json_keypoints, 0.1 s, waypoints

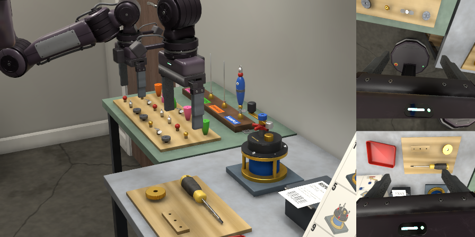R 357 -497 272, 0 0 -100, 0 100 0, 110. L 441 -36 185, 0 0 -100, 0 -100 0, 110. Base. Camera -149 -1484 693, 42 83 -36, 89 -46 -4
{"right": {"points": [357.0, -497.3, 391.7, 356.8, -562.4, 271.8, 356.8, -432.4, 271.7]}, "left": {"points": [441.4, -36.1, 304.9, 441.2, -101.1, 184.9, 441.2, 28.9, 184.9]}, "base": [0.0, 0.0, 0.000]}

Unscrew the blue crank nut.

{"right": {"points": [357.2, -498.9, 390.9, 357.0, -563.8, 270.8, 357.1, -433.8, 271.0]}, "left": {"points": [441.5, -37.7, 304.7, 441.3, -102.6, 184.6, 441.4, 27.4, 184.7]}, "base": [-2.1, -25.9, 0.073]}
